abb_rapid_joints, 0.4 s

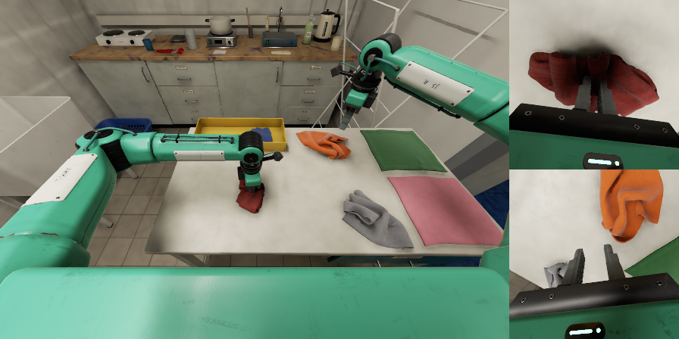R joints 94 51 -84 95 -87 98 -11, 618 -313 1065, 0 -1 -100, 82 -58 0, 30. L joints 76 22 -92 109 76 -88 6, 473 10 882, 0 0 -100, -99 -14 0, 10. Torso joints 642. Base. Head 0 52. Camera 130 -1 1426, 62 0 -79, 0 -100 0
T_ROB_R: MoveAbsJ [93.8,51.2,-84.4,94.6,-87.3,98.4,-11.1], vmax, fine, tool0;
T_ROB_R: g_MoveTo 30.2;
T_ROB_L: MoveAbsJ [76.0,21.7,-91.5,109.3,75.5,-88.0,5.8], vmax, fine, tool0;
T_ROB_L: g_MoveTo 10.5;
Set_torso [642.1];
Set_base [0.0,0.0,0.0];
Set_head [-0.1,51.6];

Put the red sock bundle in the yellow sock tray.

T_ROB_R: MoveAbsJ [93.8,51.3,-84.4,94.7,-87.3,98.4,-11.1], vmax, fine, tool0;
T_ROB_L: MoveAbsJ [78.6,22.2,-88.9,110.6,79.1,-90.8,6.0], vmax, fine, tool0;
T_ROB_L: g_MoveTo 5.8;
Set_base [0.2,0.0,0.0];
Set_head [0.0,51.6];
